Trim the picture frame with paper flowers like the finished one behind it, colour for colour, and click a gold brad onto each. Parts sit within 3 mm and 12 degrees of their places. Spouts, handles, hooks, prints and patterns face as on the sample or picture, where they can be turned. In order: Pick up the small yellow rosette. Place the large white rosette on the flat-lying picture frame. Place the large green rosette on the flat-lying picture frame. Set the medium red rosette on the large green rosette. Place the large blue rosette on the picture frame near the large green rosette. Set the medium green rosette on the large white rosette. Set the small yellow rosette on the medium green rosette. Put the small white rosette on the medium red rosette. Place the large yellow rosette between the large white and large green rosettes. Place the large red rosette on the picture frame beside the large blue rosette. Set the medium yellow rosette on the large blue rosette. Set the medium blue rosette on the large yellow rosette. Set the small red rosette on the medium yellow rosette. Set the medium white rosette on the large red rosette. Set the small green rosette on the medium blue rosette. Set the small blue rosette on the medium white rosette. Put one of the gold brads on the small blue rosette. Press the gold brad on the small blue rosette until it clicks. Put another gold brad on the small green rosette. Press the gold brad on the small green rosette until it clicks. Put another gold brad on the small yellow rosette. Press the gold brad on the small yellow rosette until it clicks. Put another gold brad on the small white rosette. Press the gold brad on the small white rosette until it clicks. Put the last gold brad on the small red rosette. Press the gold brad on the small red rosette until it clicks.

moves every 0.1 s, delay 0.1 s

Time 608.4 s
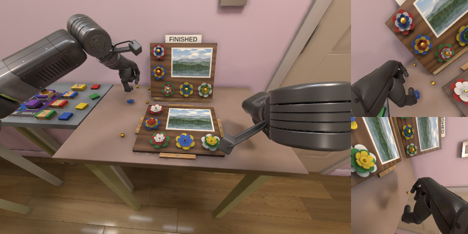C543 R561566312553584515485492599023t517521606i517574608m506544574r490540566l479540559e615516256 L459566364501600500482500402020t516478607i517429608m506456574r490459566l479461560e402540285 E503526

R502501497497506517500
R503501497497506517500
R503500497497506518500
R502500497497505518500
R502501497497505517500e512512487
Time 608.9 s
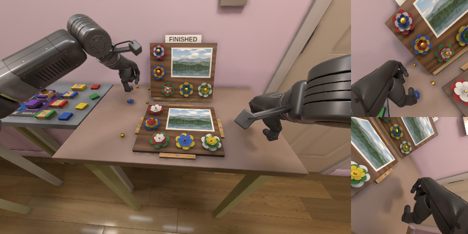C543 R561568310525597506498495600023t517521606i517574608m506544574r490540566l479540559e623523249 L459565364501600500482500402020t516478607i517429608m506456574r490459566l479461560e402540285 E503526

R502502497497505515500
R502501497498505513500
R501500497498504510500
R501500498499502507500
R500500499499501504500
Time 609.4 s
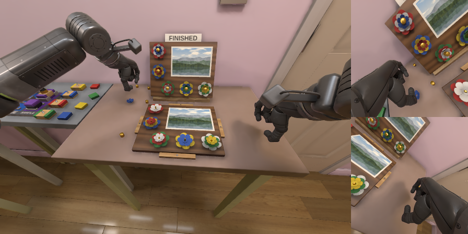C543 R560563309502600500507500600023t517521606i517574608m506544574r490540566l479540559e626521244 L458559364501600500482500402020t516478607i517429608m506456574r490459566l479461560e400534285 E503526

R500499499
hold
hold
hold
hold
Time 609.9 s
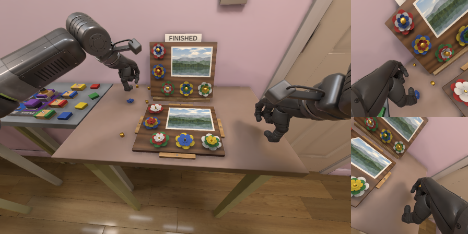C543 R560563309500600499507501600023t517521606i517574608m506544574r490540566l479540559e626522244 L458559364501600500482500402020t516478607i517429608m506456574r490459566l479461560e400534285 E503526

hold
hold
hold
hold
hold
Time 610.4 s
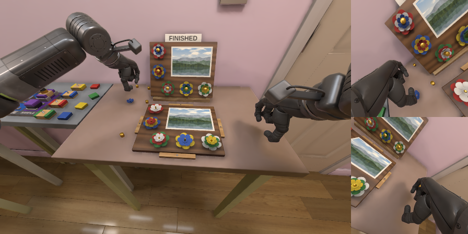C543 R560563309500600500507500600023t517521606i517574608m506544574r490540566l479540559e626522244 L458559364501600500482500402020t516478607i517429608m506456574r490459566l479461560e400534286 E503526

hold
hold
hold
hold
hold
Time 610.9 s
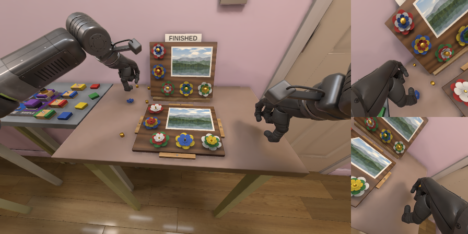C543 R560563309500600500507500600023t517521606i517574608m506544574r490540566l479540559e626522244 L458559364501600500482500402020t516478607i517429608m506456574r490459566l479461560e400534286 E503526

hold
hold
R505500501t500501500i500499500
R511500504
R522502509
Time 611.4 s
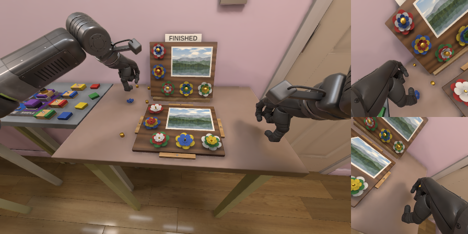C543 R562563310500600500507500600022t517521606i517573608m506544574r490540566l479540559e627523243 L458559364501600500482500402020t516478607i517429608m506456574r490459566l479461560e400534286 E503526

R532502513
R537503515
R536503514e509511485
R526502510
R517501506
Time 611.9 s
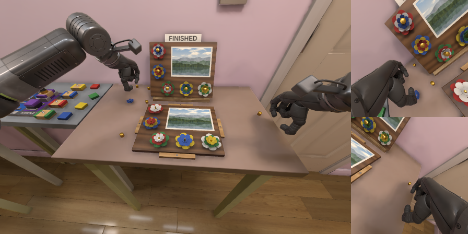C543 R578565317500600499507501600022t517522606i517573608m506544574r490540566l479540559e631529236 L458559364500600500482500402020t516478607i517429608m506456574r490459566l479461560e400534285 E503526

R507500503
hold
hold
hold
hold
hold
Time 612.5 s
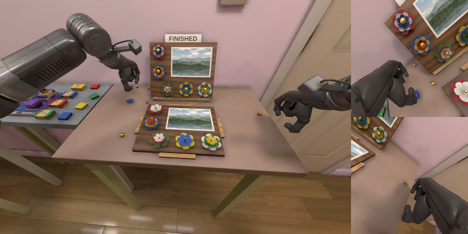C543 R580566318500600500507500600022t517522606i517573608m506544574r490540566l479540559e632530236 L458559364500600500482500402020t516478607i517429608m506456574r490459566l479461560e400534286 E503526

R499498499
hold
hold
hold
hold
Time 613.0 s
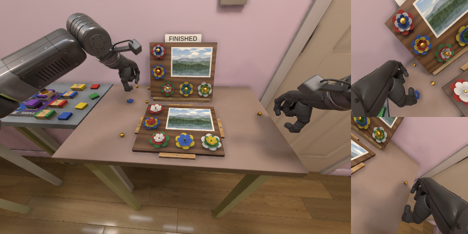C543 R580565318500600500507500600022t517522606i517573608m506544574r490540566l479540559e632530236 L458559364500600500482500402020t516478607i517429608m506456574r490459566l479461560e400534286 E503526

hold
hold
hold
R499499499
hold
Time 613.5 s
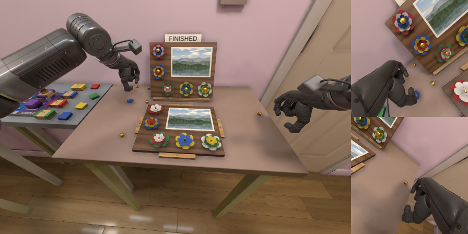C543 R580565318500600500507500600022t517522606i517573608m506544574r490540566l479540559e632530236 L458559364500600500482500402020t516478607i517429608m506456574r490459566l479461560e400534286 E503526

hold
hold
hold
hold
hold
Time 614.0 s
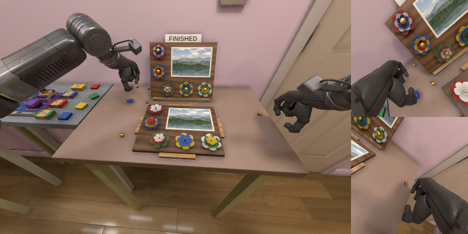C543 R580565318500600500507500600022t517522606i517573608m506544574r490540566l479540559e632530236 L458559364500600500482500402020t516478607i517429608m506456574r490459566l479461560e400534286 E503526

hold
hold
hold
hold
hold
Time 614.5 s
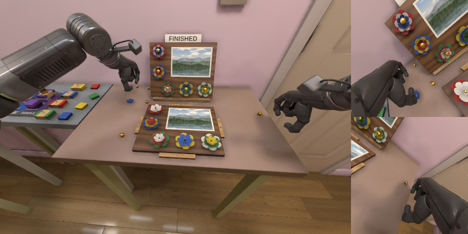C543 R580565318500600500507500600022t517522606i517573608m506544574r490540566l479540559e632530236 L458559364500600500482500402020t516478607i517429608m506456574r490459566l479461560e400534286 E503526

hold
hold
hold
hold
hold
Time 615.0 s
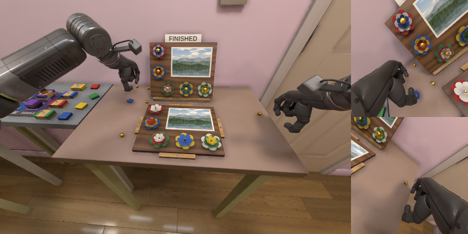C543 R580565318500600500507500600022t517522606i517573608m506544574r490540566l479540559e632530236 L458559364500600500482500402020t516478607i517429608m506456574r490459566l479461560e400534286 E503526

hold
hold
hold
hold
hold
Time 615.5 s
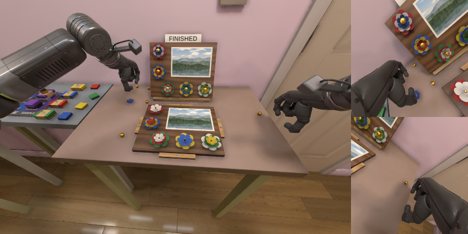C543 R580565318500600500507500600022t517522606i517573608m506544574r490540566l479540559e632530236 L458559364500600500482500402020t516478607i517429608m506456574r490459566l479461560e400534286 E503526

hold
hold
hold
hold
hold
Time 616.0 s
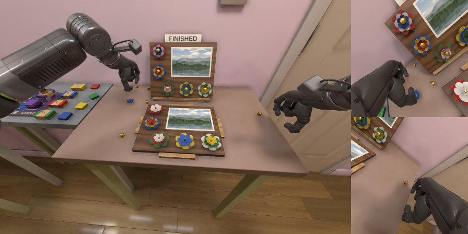C543 R580565318500600500507500600022t517522606i517573608m506544574r490540566l479540559e632530236 L458559364500600500482500402020t516478607i517429608m506456574r490459566l479461560e400534286 E503526

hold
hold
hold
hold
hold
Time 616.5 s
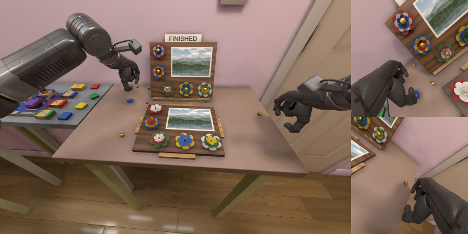C543 R580565318500600500507500600022t517522606i517573608m506544574r490540566l479540559e632530236 L458559364500600500482500402020t516478607i517429608m506456574r490459566l479461560e400534286 E503526

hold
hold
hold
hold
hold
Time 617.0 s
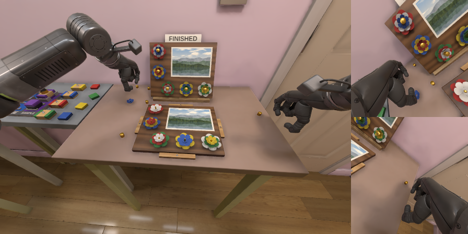C543 R580565318500600500507500600022t517522606i517573608m506544574r490540566l479540559e632530236 L458559364500600500482500402020t516478607i517429608m506456574r490459566l479461560e400534286 E503526

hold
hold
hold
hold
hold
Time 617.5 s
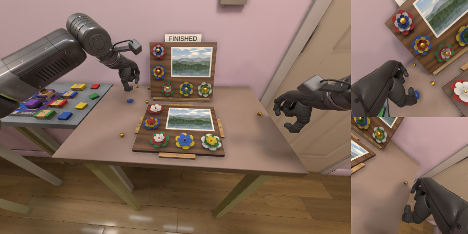C543 R580565318500600500507500600022t517522606i517573608m506544574r490540566l479540559e632530236 L458559364500600500482500402020t516478607i517429608m506456574r490459566l479461560e400534286 E503526

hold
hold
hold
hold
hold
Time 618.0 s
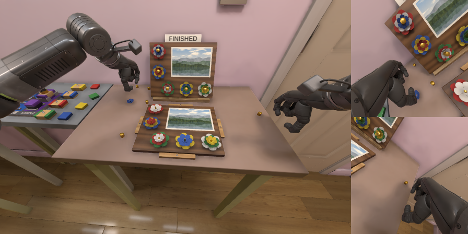C543 R580565318500600500507500600022t517522606i517573608m506544574r490540566l479540559e632530236 L458559364500600500482500402020t516478607i517429608m506456574r490459566l479461560e400534286 E503526

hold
R502496498500501500500t500499500i500501500
R506493496
R512487492500503500500
R518482488501504500500
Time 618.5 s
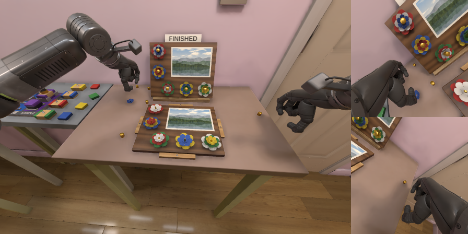C543 R583563317500600499509501600023t517521606i517574608m506544574r490540566l479540559e632530234 L458560364500600500482500402020t516478607i517429608m506456574r490459566l479461560e400534286 E503526

R527479484501506500500
R534478480500508500500
R540479477499510500500
R543482475499510500500
R543487475500510500500
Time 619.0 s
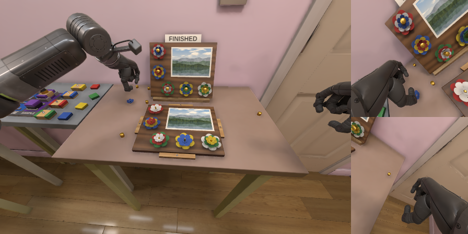C543 R601553307499600500524500597023t517521606i517574608m506544574r490540566l479540559e636536223 L458559364501600500482500402020t516478607i517429608m506456574r490459566l479461560e400534286 E503526

R542491475500510499500
R535494478500509499500
R527496483500507499500
R518498489500504500500
R511498493499502500500
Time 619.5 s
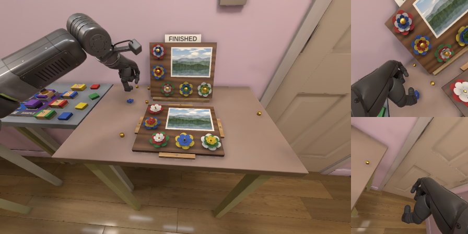C543 R619557297499600500537500593023t517521606i517574608m506544574r490540566l479540559e639549213 L459565364500600500482500402020t516478607i517429608m506456574r490459566l479461560e401540285 E503526

R505498496
R500498498500501499500
hold
hold
hold
